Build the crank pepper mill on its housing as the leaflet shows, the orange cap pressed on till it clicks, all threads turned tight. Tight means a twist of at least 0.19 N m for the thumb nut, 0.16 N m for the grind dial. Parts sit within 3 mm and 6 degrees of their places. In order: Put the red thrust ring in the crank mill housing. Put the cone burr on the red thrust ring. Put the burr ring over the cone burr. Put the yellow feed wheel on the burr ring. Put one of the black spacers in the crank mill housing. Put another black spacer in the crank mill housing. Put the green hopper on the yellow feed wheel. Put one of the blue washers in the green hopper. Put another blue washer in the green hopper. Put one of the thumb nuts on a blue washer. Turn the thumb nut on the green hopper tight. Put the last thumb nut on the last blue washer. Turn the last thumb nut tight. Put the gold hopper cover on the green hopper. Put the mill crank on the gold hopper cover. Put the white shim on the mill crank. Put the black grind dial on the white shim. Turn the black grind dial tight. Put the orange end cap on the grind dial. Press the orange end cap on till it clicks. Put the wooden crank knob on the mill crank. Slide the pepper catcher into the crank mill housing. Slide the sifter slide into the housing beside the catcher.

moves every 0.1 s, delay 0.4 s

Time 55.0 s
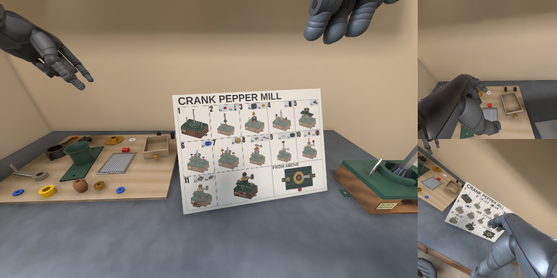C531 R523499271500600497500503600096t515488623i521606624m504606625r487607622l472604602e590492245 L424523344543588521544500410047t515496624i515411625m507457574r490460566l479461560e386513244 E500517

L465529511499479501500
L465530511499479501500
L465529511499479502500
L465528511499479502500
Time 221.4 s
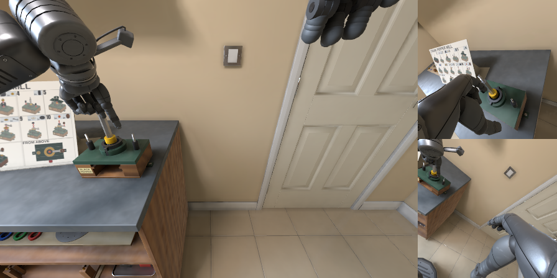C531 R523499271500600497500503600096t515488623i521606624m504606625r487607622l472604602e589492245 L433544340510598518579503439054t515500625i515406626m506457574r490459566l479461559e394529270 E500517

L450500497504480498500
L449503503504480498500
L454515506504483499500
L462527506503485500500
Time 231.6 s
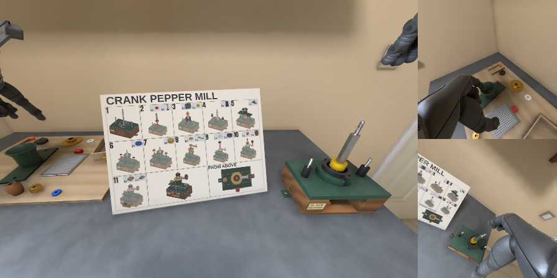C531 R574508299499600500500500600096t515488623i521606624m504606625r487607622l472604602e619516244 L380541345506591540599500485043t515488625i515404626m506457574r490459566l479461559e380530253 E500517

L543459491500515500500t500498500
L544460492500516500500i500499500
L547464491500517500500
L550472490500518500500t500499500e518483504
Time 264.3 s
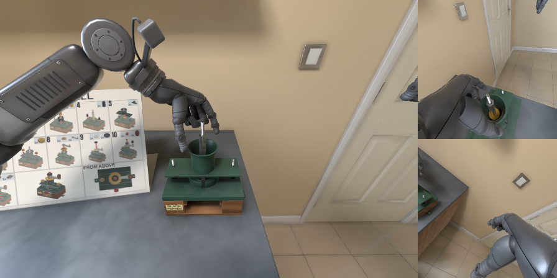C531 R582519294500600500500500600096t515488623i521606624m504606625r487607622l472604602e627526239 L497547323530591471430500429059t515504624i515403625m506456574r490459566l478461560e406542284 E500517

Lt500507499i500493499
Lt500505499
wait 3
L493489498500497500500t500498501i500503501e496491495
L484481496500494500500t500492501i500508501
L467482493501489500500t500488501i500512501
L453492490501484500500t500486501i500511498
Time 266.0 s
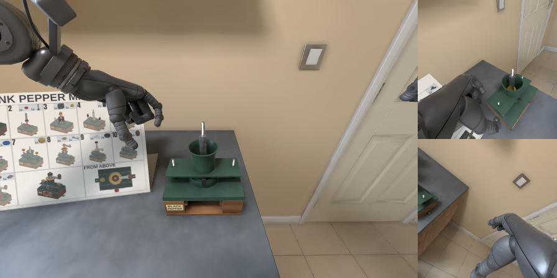C531 R582519295500600499500501600096t515488623i521606624m504606625r487607622l472604602e627526239 L466542318537591485462501408042t516496624i516422610m506456574r490459566l478461560e386540267 E500517

L445499489500480501500t500499500
L445498489500480501500t500498499i501506498m500500498r500500499l500499499
L445499488500480501500t500498500i500501500m500500499r500501500l501500500
L445500489500480502500t501496499i500499500m500500501
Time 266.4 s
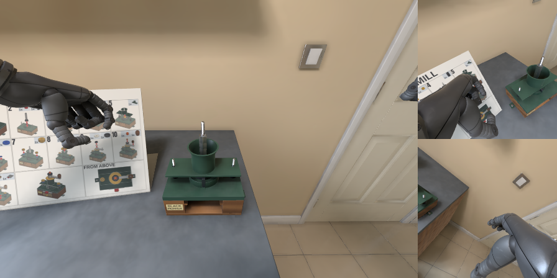C531 R582519294500600500500500600096t515488623i521606624m504606625r487607622l472604602e627526239 L444542314540592496489500401025t516483607i517429608m506456574r490459566l478461560e374543252 E500517

L443502491499479501500m500500501
L443503493499480501500t501498499
L442506496499480501500t500499500
L443508499500481501500t500499500
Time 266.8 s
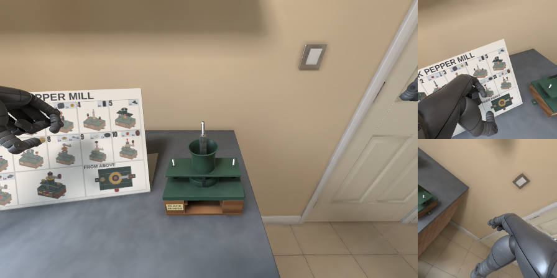C531 R582519295500600500500500600096t515488623i521606624m504606625r487607622l472604602e627526239 L422542310538592507517501401019t516479607i517433607m506456573r490460565l479461559e368548239 E500517

L443511503500481501500
L444513505500481501500
L445515506499481501500
L445515507499482501500
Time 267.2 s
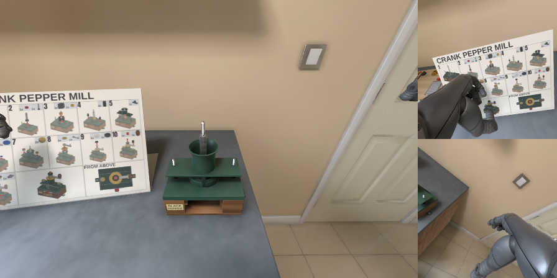C531 R582519295500600500500500600096t515488623i521606624m504606625r487607622l472604602e627526239 L397544309534593517546500411018t517476606i517430608m506456574r490460566l479461560e365553227 E500517

L444515507500482501500
L444514508500482501500
L445514507500481501500
L446514508499482501500
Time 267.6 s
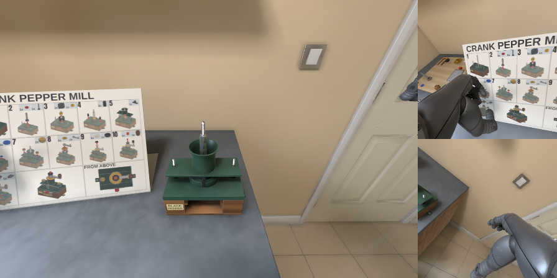C531 R582519295500600500500500600096t515488623i521606624m504606625r487607622l472604602e627526239 L377549311529593524565499424018t517476606i517430608m506456574r490460566l479461560e364556223 E500517

L445515508500482501500
L445514508500482501500
L445514508500481501500e502496512
Re500498498 L446513508500481501500e503493516
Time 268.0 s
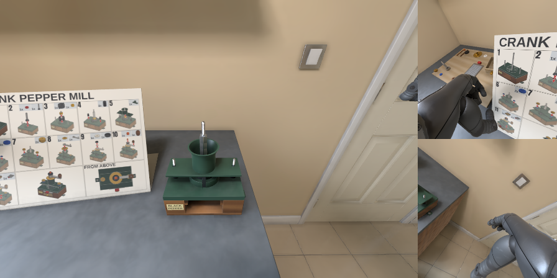C531 R582519295500600500500500600096t515488623i521606624m504606625r487607622l472604602e627526239 L354556315522593529581499442018t517476606i517430608m506456574r490460566l479461560e364557222 E500517

L446514508500482502500e503493519
L446514508500482502500e505494525
L447513509500482501500e507491532
L450512509500483501500
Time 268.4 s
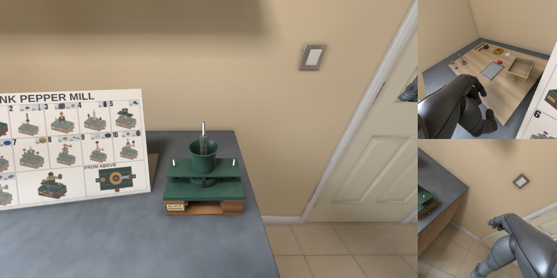C531 R582519295500600500500500600096t515488623i521606624m504606625r487607622l472604602e627527240 L332563318514594533593499463018t517476606i517430608m506456574r490460566l479461560e364557226 E500517

L458509508500486501500
L469506506500489501500
L484502503500493501500
hold
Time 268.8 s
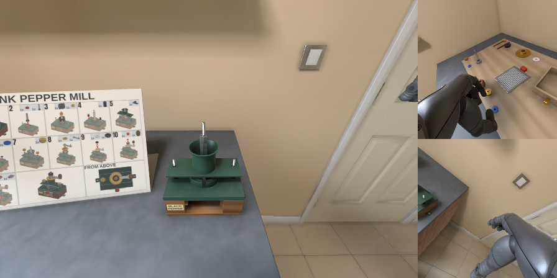C531 R582519295500600500500500600096t515488623i521606624m504606625r487607622l472604602e627526239 L310569321505594534599499487018t517476606i517430608m506456574r490460566l479461560e366554235 E500517

hold
hold
hold
hold
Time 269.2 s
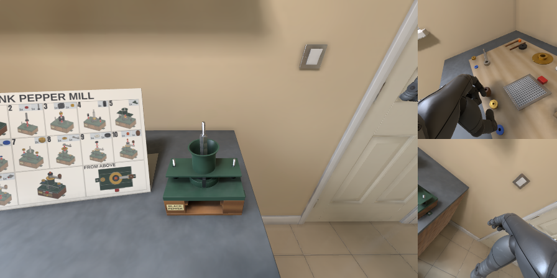C531 R582519295500600500500500600096t515488623i521606624m504606625r487607622l472604602e627526239 L298572323500594534600500500018t517476606i517430608m506456574r490460566l479461560e372550248 E500517

hold
L503497500
hold
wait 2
B500502500
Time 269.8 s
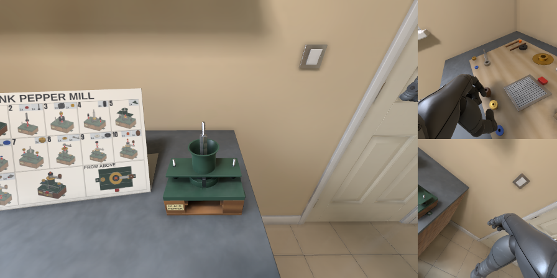C531 R582519295500600500500500600096t515488623i521606624m504606625r487607622l472604602e627526239 L298571323500594534600500500018t517476606i517430608m506456574r490460566l479461560e372550248 E500517

B500509500
B500521500
B500534500
B500545500
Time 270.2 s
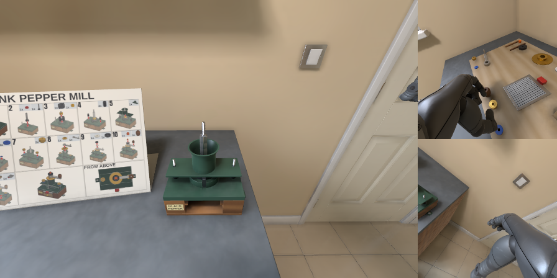C531 R582519295500600500500500600096t515488623i521606624m504606625r487607622l472604602e627526239 L299571324500594534600500500018t517476606i517430608m506456574r490460566l479461560e372550248 E500517

B500554500
B500560500
B499563500
B499562500
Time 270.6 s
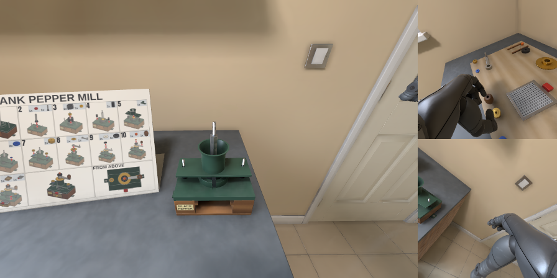C531 R582519295499600500500500600096t515488623i521606624m504606625r487607622l472604602e628526239 L298570323499594534600501500018t517476606i517430608m506456574r490460566l479461560e372550248 E500517

L501498499 B500559500
B500554500
B500547500
B500535500
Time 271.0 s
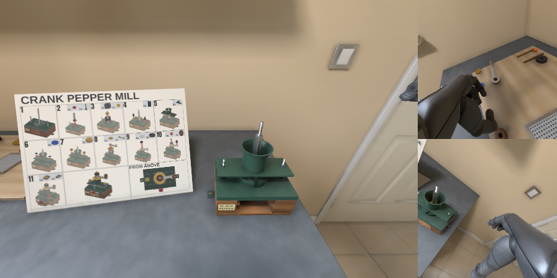C531 R582519295500600500500500600096t515488623i521606624m504606625r487607622l472604602e631526239 L299571324500594534600500500018t517476606i517430608m506456574r490460566l479461560e375550248 E500517

B500523500
B500511500
hold
hold
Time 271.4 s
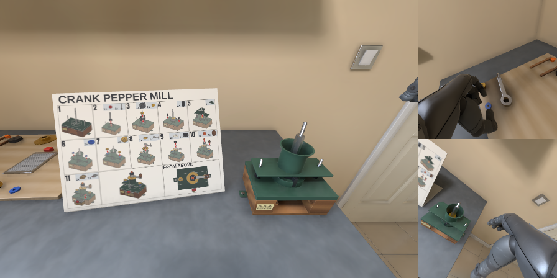C531 R582519295500600500500500600096t515488623i521606624m504606625r487607622l472604602e629527238 L300572324500594534600500500018t517476606i517430608m506456574r490460566l479461560e373550248 E500517

hold
hold
hold
hold
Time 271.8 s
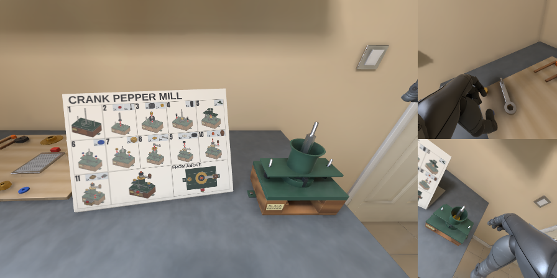C531 R583519295500600500500500600096t515488623i521606624m504606625r487607622l472604602e627527238 L299571324499594534600500500018t517476606i517430608m506456574r490460566l479461560e371550248 E500517

hold
hold
L500509497
L499521495
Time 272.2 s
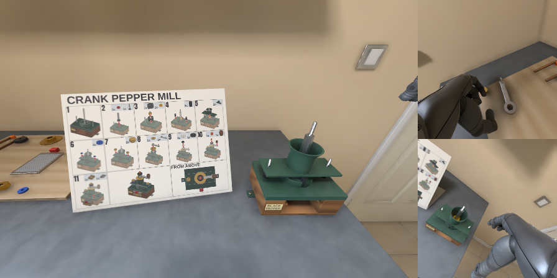C531 R582519295500600500500500600096t515488623i521606624m504606625r487607622l472604602e627526239 L299571324500594534600500500018t517476606i517430608m506456574r490460566l479461560e372550248 E500517

R500499499 L497532494
L497533495
L498532494
L499528494
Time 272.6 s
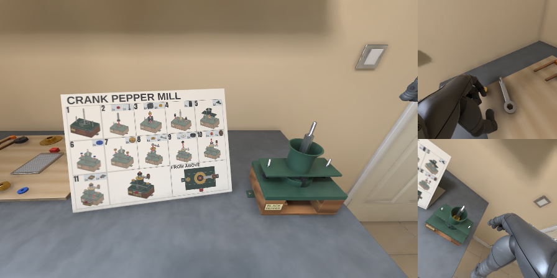C531 R582519295500600500500500600096t515488623i521606624m504606625r487607622l472604602e627526239 L298575323500594533600500501018t517476606i517430608m506456574r490460566l479461560e370552246 E500517

L499521496
L500514498
L501507499
hold
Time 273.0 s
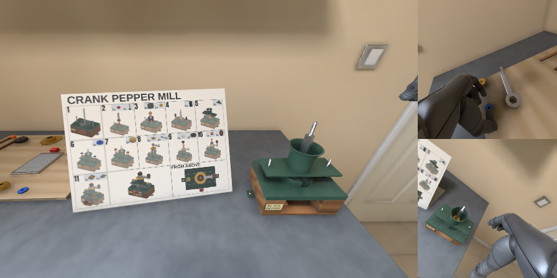C531 R582519295500600500500500600096t515488623i521606624m504606625r487607622l472604602e627526239 L297587321500594534600500500018t517476606i517430608m506456574r490460566l479461560e369557242 E500517

hold
hold
hold
L501499499
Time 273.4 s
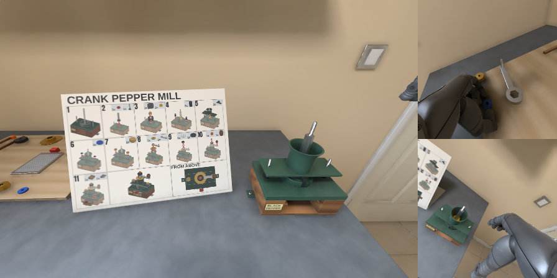C531 R582519295500600500500500600096t515488623i521606624m504606625r487607622l472604602e627526239 L297593321500594534600500500017t517476606i517430608m506456574r490460566l479461560e368559240 E500517

L501500499
L500501499
L500501499
L501498499
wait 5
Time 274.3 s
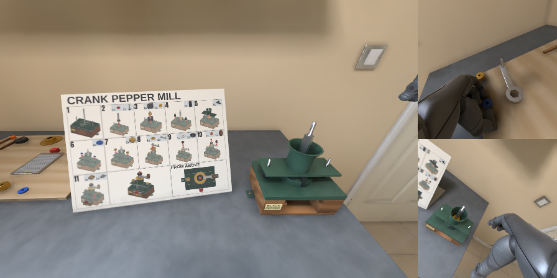C531 R582519295500600500500500600096t515488623i521606624m504606625r487607622l472604602e627526239 L297593321500594534600500500017t517475606i517430607m506456574r490460566l479461560e368559240 E500517

Lt500497500i500504500
Lt500496500i500505500
L500499499t500496500
Lt500497500i500505500
Li501505500
Lt500498500i501505500
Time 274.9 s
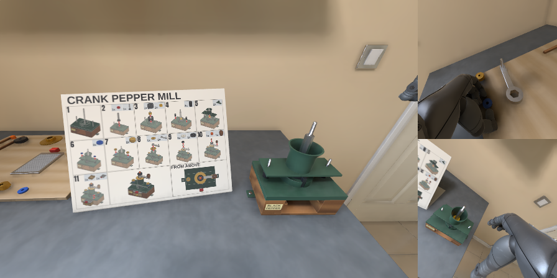C531 R582519295500600500500500600096t515488623i521606624m504606625r487607622l472604602e627526239 L297593321500594534600500500017t517475606i517431607m506456574r490460566l479461560e368559240 E500517

Lt500497500i501505500
Lt500496500i500505500
Lt500499499i500501499l500500499
Lt500497498i500503497m500500497r500500497l500500498
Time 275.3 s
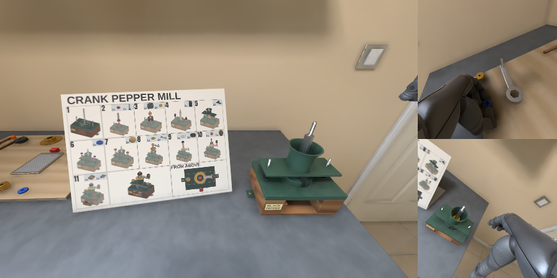C531 R582519295500600500500500600096t515488623i521606624m504606625r487607622l472604602e627526239 L297593321500594534600500500009t517472606i518438608m506457574r490460566l479461560e368559240 E500517

L501497500l501500497
L502491499t500498499i501503499m500500497r500500497
L506483499501501500500t500500499m500500497r500500497l501500497
L519476499501503500500i500503499m500500497r500499498
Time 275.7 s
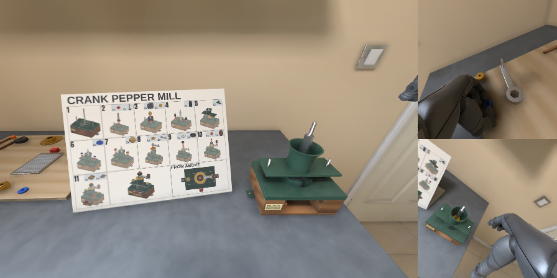C531 R582519295500600500500500600096t515488623i521606624m504606625r487607622l472604602e627526239 L297593321500594534600500500008t518471607i518440609m506457574r490460566l479461560e367559240 E500517

L533473500500506500500m500500497l500499499
L547473500500508500500i500502499
L553475499500510500500t499499500r500499499l500499500
L557475499500511499500
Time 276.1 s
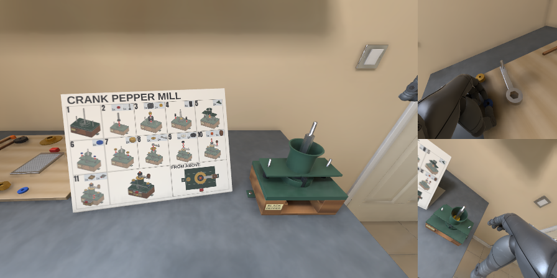C531 R582519295500600500500500600096t515488623i521606624m504606625r487607622l472604602e627526239 L298591321500594534600500500008t518470606i518439608m506456571r490460562l479461556e368559240 E500517

L557475500500511499500t500497499i501504498l500499499
L558475500500511499500m500500499r500499499
L557476500500511500500t500496498i501505498m500499498r500499498l500499498
L558475500500511499500
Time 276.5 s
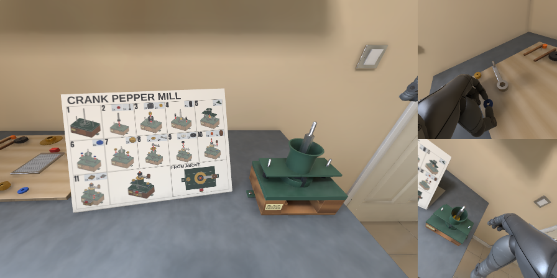C531 R582519295500600500500500600096t515488623i521606624m504606625r487607622l472604602e627526239 L316580321503594534599501489008t518471606i518439608m506456568r490459561l479460555e365558229 E500517

L558475500500511499500m500499498
L558475500499511499500r500500499l500500499
L557476500499511500500e501494509
L557476500500511500500e502492512
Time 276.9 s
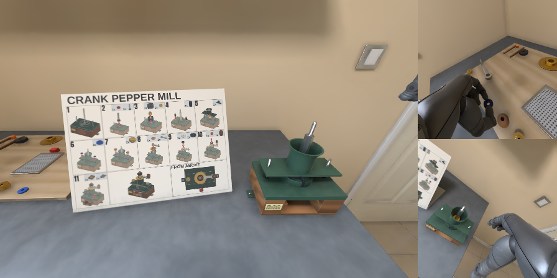C531 R582519295500600500500500600096t515488623i521606624m504606625r487607622l472604602e627526239 L336572321508594534597501476007t518470607i518439608m506456567r490458560l479459554e364558226 E500517

L557475500500511499500e503490516
L557476500500511499500e504490520
L557476501500511500500e506489522
L556476500500511500500e508488524
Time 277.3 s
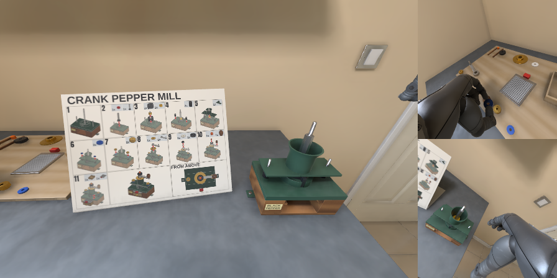C531 R582519295500600500500500600096t515488623i521606624m504606625r487607622l472604602e627526239 L358563321512594532593500463008t518470607i518439608m506455565r490458558l478459553e365557229 E500517

L556475500500511499500t499498498e510487527
L557476499499511499500t499499499i500504498e512485528
L557477500500511500500m500501502r500500501l501500501e515483528
L558480500500511500500r500500502l501501502e516482528
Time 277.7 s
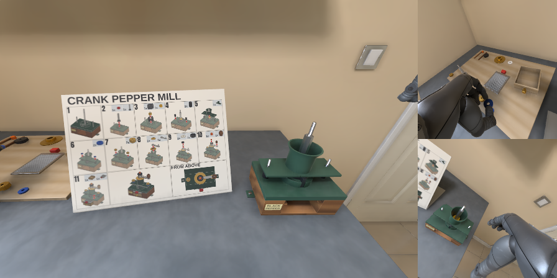C531 R582519295500600499500501600096t515488623i521606624m504606625r487607622l472604602e627526239 L381554322517594530586501449008t518470607i518439608m506455565r490458558l478459552e366553235 E500517

L559485500500511500500i501504498m500501502e517483527
L560490500500511500500e517479522
L560494500500512500500e517477518
L560499499500512499500e518478517
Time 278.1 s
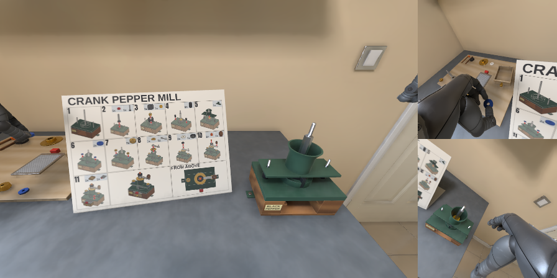C531 R582519295500600500500500600096t515488623i521606624m504606625r487607622l472604602e627526239 L403545322521594527578500437008t518470607i518439608m506455565r490458558l478459553e371548246 E500517

L560505499500511499500t500498498i501505498e519484520
L559507500500511499500
L560508501500512500500
L559508501500512500500i500504498
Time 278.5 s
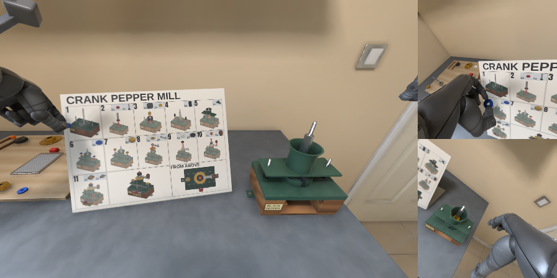C531 R582519295500600500500500600096t515488623i521606624m504606625r487607622l472604602e627526239 L430540322525594522566501425007t517470607i518439608m506456567r490458560l479460554e379537257 E500517

L560508500500511500500
L559507499500511499500m500500501e532491525
L560507499500511499500e534490523
L559507500500511499500
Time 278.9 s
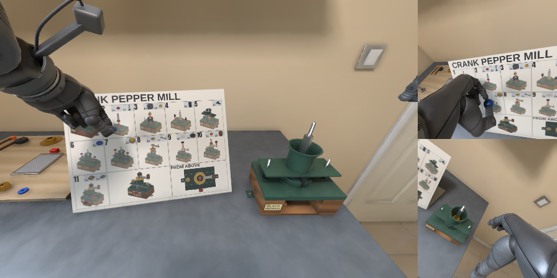C531 R582519295500600500500500600096t515488623i521606624m504606625r487607622l472604602e627526239 L451543322528594519555500417007t518470607i518439608m506456567r490458560l479460554e386534264 E500517

L559508500500512500500
L560508501501512499500
L559508500501511499500
L559508499500511499500e543498517
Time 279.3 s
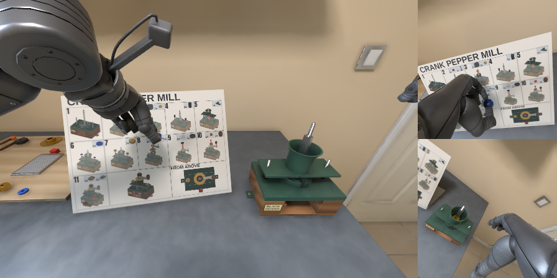C531 R582519295500600500500500600096t515488623i521606624m504606625r487607622l472604602e627526239 L475547322531594514542500409007t518470607i518439608m506456568r490458560l479460554e399530275 E500517

L559507499500511500500e544499515
L559507500501511500500e544499512
L559507500501511499500t499498498
L557508500500511499500i501505497m500500499
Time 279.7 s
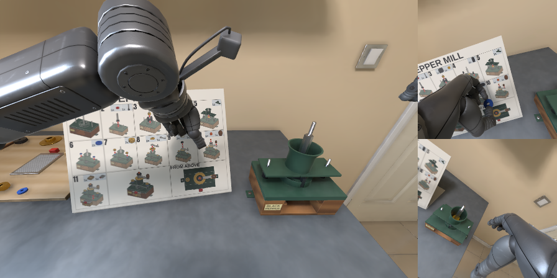C531 R582519295500600500500500600096t515488623i521606624m504606625r487607622l472604602e627526239 L499550322533594509527500404007t518470607i518439608m506456568r490458560l479460554e415529284 E500517

L551509500500510499500t499497498i501506497m500499498r499500499l500499499
L536512500501507500500r499500498
L520513499501504500500m500499498l500499498
L507509499i501505498r500499498
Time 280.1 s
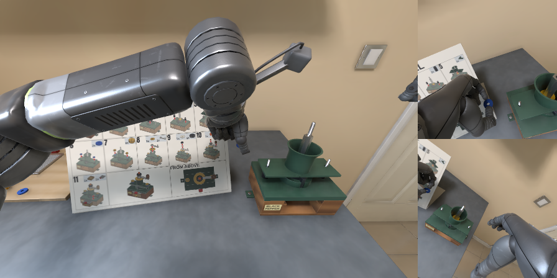C531 R582519295500600500500500600096t515488623i521606624m504606625r487607622l472604602e626526239 L522553323533594504512500401007t518470607i518439608m506456568r490458560l479460554e433529289 E500517

Lt500499498i501504498r500499500
L498499499500500499500m500501501r500500501l501501501
Lm500501502r500501502
Lt499499499l500501502
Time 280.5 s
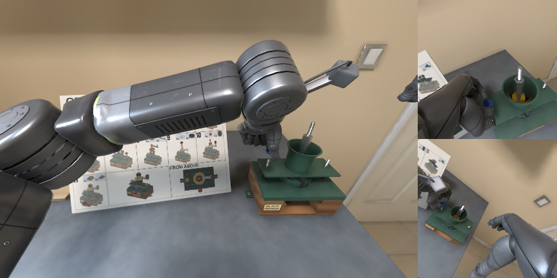C531 R581519295500600500500500600096t515488623i521606624m504606625r487607622l472604602e626526239 L538558322533594500501500400008t517470607i518439608m506455566r490458558l478459553e445532291 E500517

Lm500500502
hold
L497499498
hold
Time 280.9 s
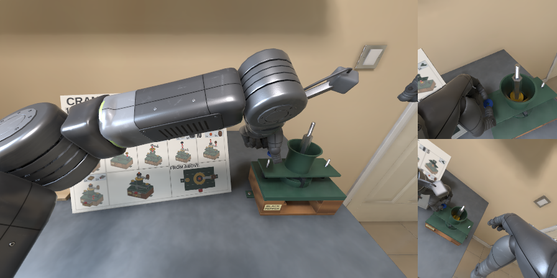C531 R581519295500600500500500600096t515488623i521606624m504606625r487607622l472604602e626526239 L539559323534594500501500400008t518470606i518439608m507456566r490458559l479460553e445533291 E500517

L497499499
hold
hold
hold
